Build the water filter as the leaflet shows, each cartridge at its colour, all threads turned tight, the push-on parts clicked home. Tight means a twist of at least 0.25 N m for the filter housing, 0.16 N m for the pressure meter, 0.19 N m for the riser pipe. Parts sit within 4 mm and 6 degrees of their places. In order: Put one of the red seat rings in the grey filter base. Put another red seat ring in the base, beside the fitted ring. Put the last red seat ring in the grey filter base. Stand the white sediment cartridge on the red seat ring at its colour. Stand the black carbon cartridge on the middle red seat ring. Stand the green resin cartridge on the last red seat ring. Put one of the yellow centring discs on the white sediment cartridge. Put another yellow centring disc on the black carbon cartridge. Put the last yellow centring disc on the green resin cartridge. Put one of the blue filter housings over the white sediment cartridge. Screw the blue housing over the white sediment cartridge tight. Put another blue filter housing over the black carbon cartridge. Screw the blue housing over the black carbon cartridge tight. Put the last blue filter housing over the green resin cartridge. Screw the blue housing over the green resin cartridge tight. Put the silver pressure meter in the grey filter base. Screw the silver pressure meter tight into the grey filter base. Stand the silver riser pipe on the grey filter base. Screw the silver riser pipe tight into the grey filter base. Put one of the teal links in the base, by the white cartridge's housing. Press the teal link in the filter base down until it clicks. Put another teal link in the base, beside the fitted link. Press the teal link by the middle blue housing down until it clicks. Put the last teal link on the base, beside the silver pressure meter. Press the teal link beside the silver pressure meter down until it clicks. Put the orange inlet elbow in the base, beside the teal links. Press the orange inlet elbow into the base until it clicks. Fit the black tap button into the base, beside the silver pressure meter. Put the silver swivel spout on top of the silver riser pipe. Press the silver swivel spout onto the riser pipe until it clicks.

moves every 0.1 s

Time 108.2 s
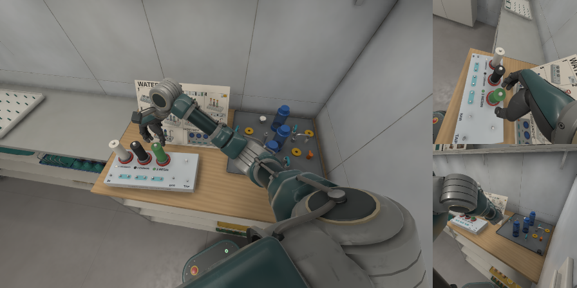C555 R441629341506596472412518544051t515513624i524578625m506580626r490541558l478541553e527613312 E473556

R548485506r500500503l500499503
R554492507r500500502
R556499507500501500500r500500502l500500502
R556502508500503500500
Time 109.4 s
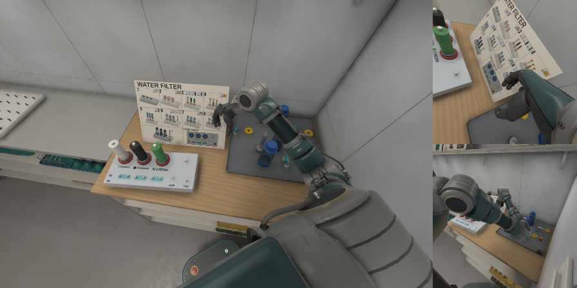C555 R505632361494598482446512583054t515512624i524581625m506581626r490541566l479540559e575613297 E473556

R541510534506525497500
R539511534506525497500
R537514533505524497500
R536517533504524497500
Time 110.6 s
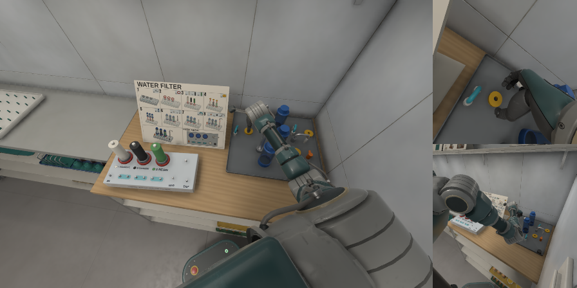C556 R539667392500600499528501596054t515512624i524581625m506581626r490541566l479540559e567620292 E473556

R498514499501503499500
R498505499
hold
hold
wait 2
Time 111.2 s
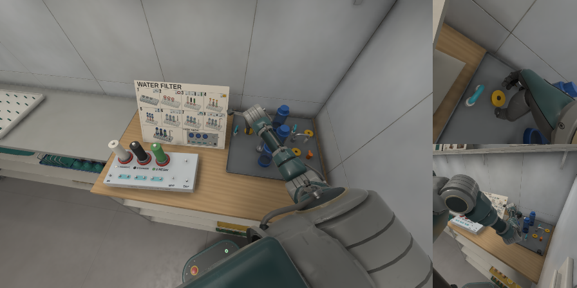C556 R538670393500600500530500595054t515512624i524581625m506581626r490541566l479540559e565621292 E473556

hold
R501503499500501500500t500501500
R501507499
R501511499501501501500
R500512499
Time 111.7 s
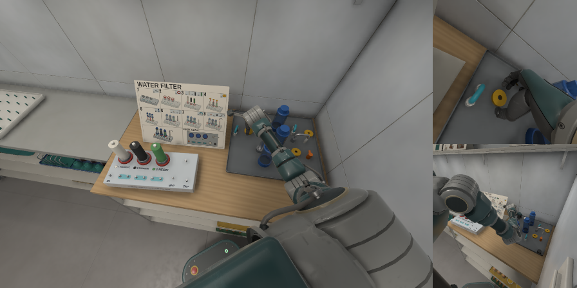C556 R539672393500600500531500595054t515513624i524581625m506581626r490541566l479540559e564622292 E473556

R500512499
R500510499
R499506499
hold
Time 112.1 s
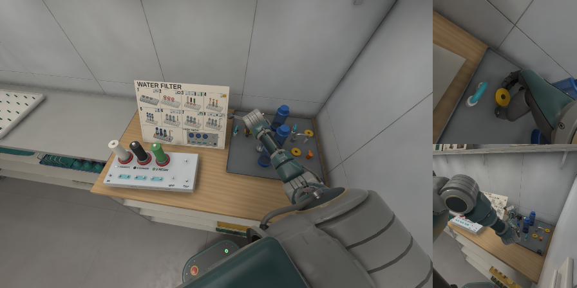C555 R539676393499600501531500595054t514512624i524581625m506581626r490541566l479540559e563622291 E473556

hold
Rt501506500i500494500m500494499
Rt501511500i500489500m500489500
Rt501512500i500488500m500488500
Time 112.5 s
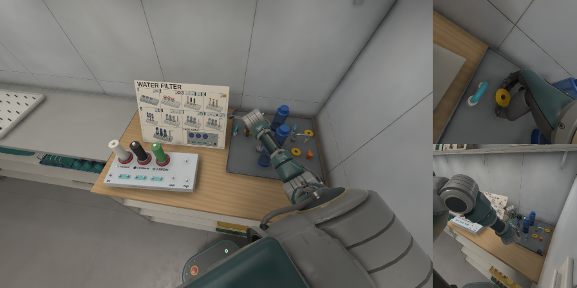C555 R539676393499600500531500595047t514514624i524576625m506576625r490541566l479540559e563622292 E473556

Rt501511500i500496500m500495500
Rt501500500m500499500
Rt501505499i499499500m500498499r500500499
Rt501509498i499496499m500495498r500500497l500500498
R500500498t501512498i499495499m500494498
R500492498r500500497l501500497
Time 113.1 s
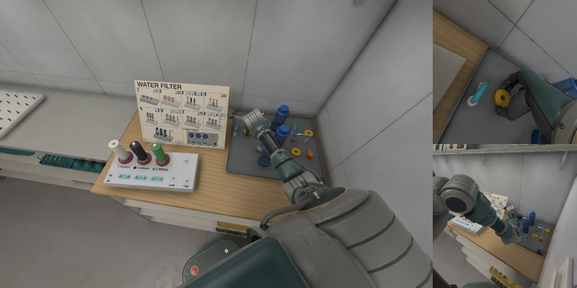C555 R539676393499600500531500595039t515517624i523571625m506572625r490541563l479540558e563622292 E473556

R500480498t501513499m500494499r500500497
R500462498500497500500i500495499l501501498
R499449498500493500500r500500497l500500498
R496441497500488500500l500500498
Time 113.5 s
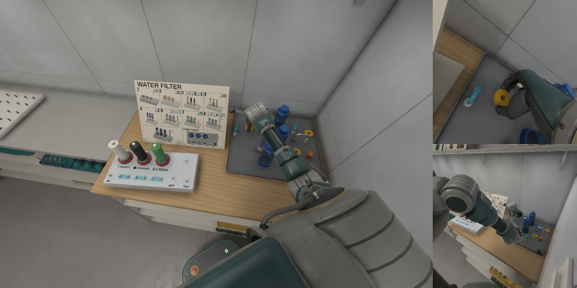C556 R539663393499600500527500596038t515518625i524571625m506572626r490541561l479540555e567620292 E473556

R492440494500485500500
R486441490500482500500t500511498r500501497l500501498
R478446486499479500500e519482510
R468456479499477500500
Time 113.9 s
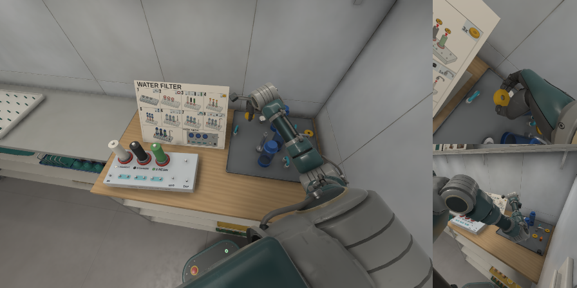C556 R535643390499600501507500600038t515518625i524571625m506572626r490541558l478541553e574614295 E473556

R460467474499477500500r500501499l500501498
R458481473500479500500
R460491475500481500500
R463497477499481500500r499501499
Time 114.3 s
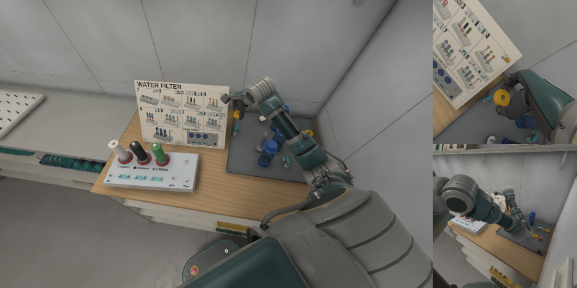C555 R519631380500600500474500597038t515518624i524571625m506572626r490542557l478542551e576612297 E473556

R463497477499481500500
R458496476500479501500
R452497474500477501500
R447496473500474500500
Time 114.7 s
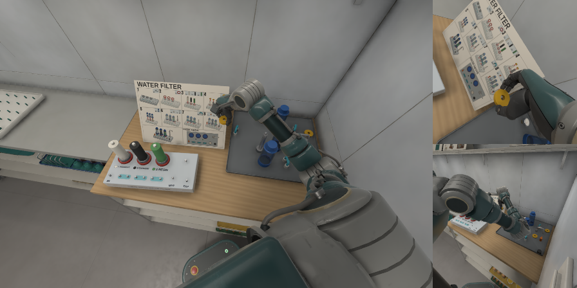C555 R502630370499600500447500585038t515518624i524571625m506572626r489543556l478542551e573613299 E473556

R445496474499473500500
R444495475499473500500
R444496476499474501500
R443496477500475501500
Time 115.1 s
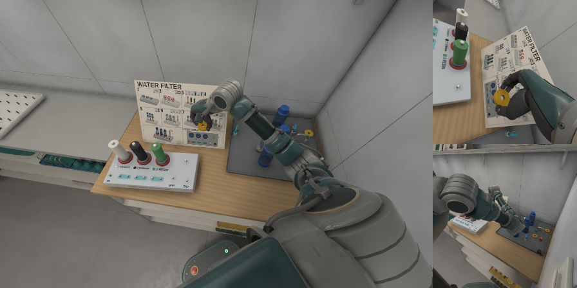C556 R483629361500600499423501563038t515518624i524571625m506572626r489543556l478542551e563613305 E473556

R443496479500476501500
R442495481500477500500
R442495483500478500500
R441495484500480500500
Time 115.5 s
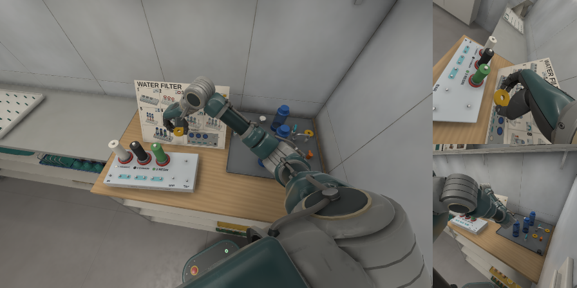C556 R457627352500600499405501531038t515518624i524571625m506572626r489543556l478542551e547612312 E473556

R441495485500482501500
R440495487500485501500
R440496488500488501500
R440495490500493500500
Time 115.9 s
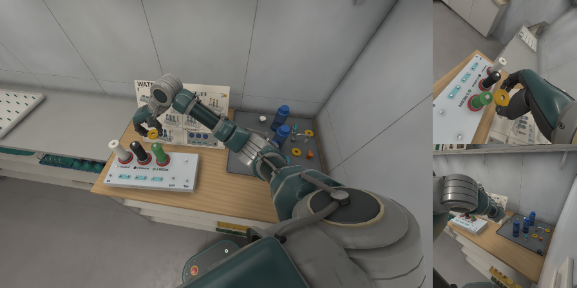C556 R434625347500600499400500509038t515518624i524571625m506572626r489543556l478542551e527608316 E473556

R440495491e453481506
R440496493e453477505
R441498495501500501500
R444503495
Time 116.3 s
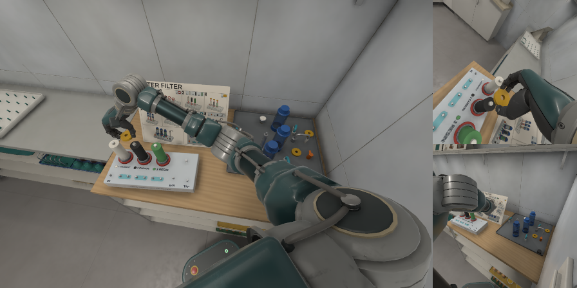C556 R413624344501600499400501506038t515518624i524571625m506572626r489543556l478542551e507600318 E473556

R451509495e459481493
R467515496e476485497
R484517499e491490501
R497512500e499497502
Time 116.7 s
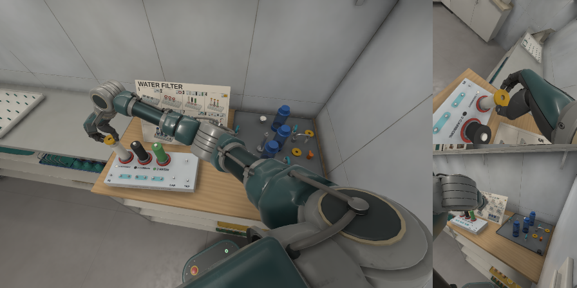C555 R396629343501600499400501506038t515518624i524571625m506572626r489543556l478542551e496594316 E473556

Re501499501
R501500499
hold
hold
hold
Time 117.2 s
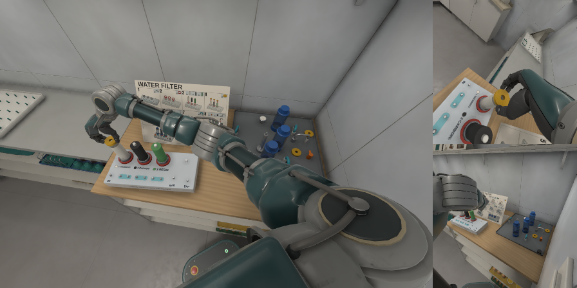C556 R396631343500600499400500506038t515518624i524571625m506572626r489543556l478542551e496594316 E473556

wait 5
R500500498501500500500
R500500498503500500500
R500502498504500500500
R500503498
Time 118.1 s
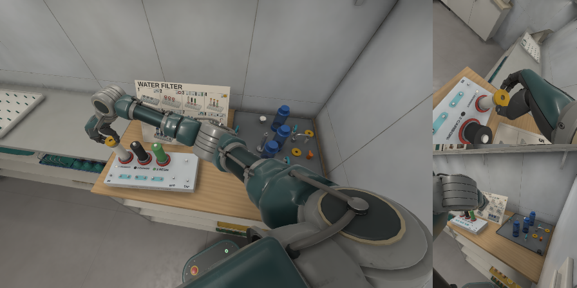C556 R396631343500600503400500506038t515518624i524571625m506572626r489543556l478542551e497594316 E473556

R500504498
R499504499
R499505499
R500505499
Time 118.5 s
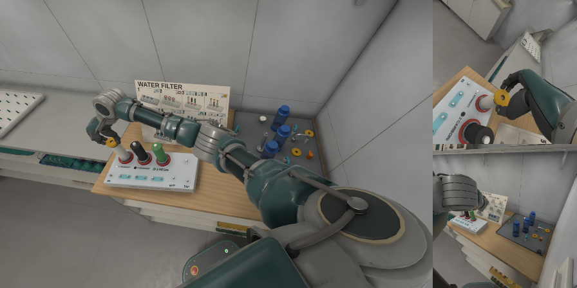C556 R395633343500600503400500506038t515518624i524571625m506572626r489543556l478542551e497595316 E473556

R501505498
R500504498
R500504498
R500504499
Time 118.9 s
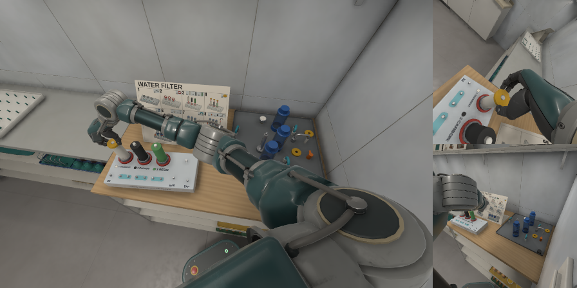C556 R395635343500600503400500506038t514518624i524571625m506572626r489543556l478542551e497596315 E473556

R500504499
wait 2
R500500499
Rt502512498
hold
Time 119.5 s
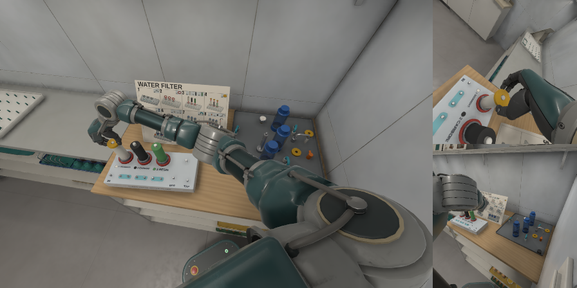C555 R395635343500600503400500506038t514518624i524571625m506572626r489543556l478542551e497596315 E473556

hold
R500499498
hold
R500500499
hold
Rt500508499i499497500m500495499
R500501498t500502500i500499500m500499500
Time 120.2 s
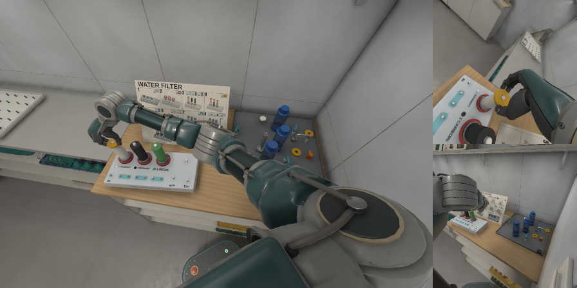C555 R395635343500600503400500506039t515518624i524571625m506572626r489543556l478542551e497596315 E473556

R500503498t500499500i500501500m500501500
Rt500499500i500501500m500501500
R501501498t500498500i500502500m500502500
R501493498t500498500i500503500m500503500
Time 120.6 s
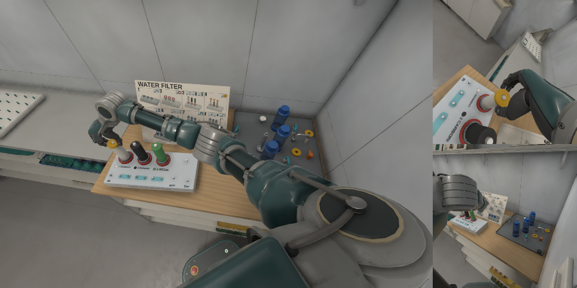C556 R395636343500600503400500506042t515516625i524572625m506574626r489543556l478542551e497596315 E473556

R503487500t500494500i500507500m500508500r500499502l500499501
R512480503501500501500t500496500i500507500r500499504l500499504
R525478506501500502500t500498500l500499503
R540479510501500503500r500499506l501499505
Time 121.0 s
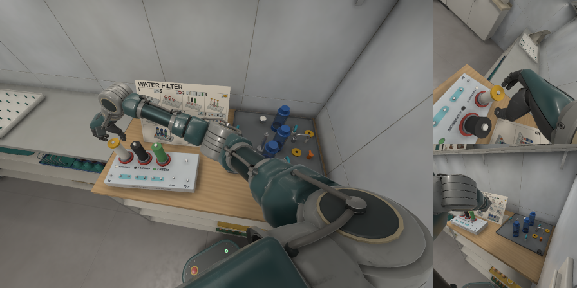C555 R402628345498600504400498506054t515512625i524580625m506581626r490542560l478541554e502596318 E473556

R550484514501500504500t500501500m500500499
R556488516501500505500r500499505l500500503
R557491516502500506500l500500502
R558492515503500507500
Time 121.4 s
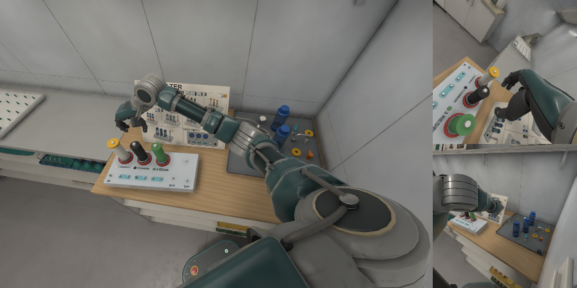C556 R421624351491599506401491507053t515513625i524580625m506581625r490540565l478540558e523601321 E473556

R558494515504499508500
R558495515505499508500l501500501
R557497515506500508500
R557498515506502508500
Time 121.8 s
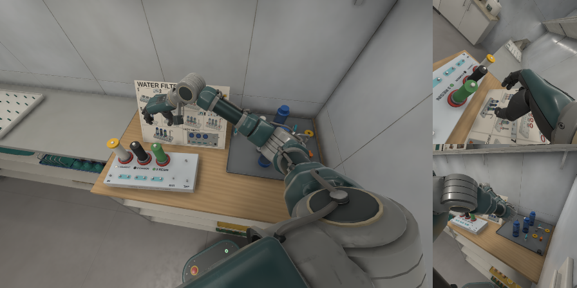C556 R446622359478597514403477505053t515513625i524580625m506581625r490540566l479540559e547604319 E473556

R557498515506506509500l500499501
R556498514504513510500
R554499513503519510500
R551499511501522509500
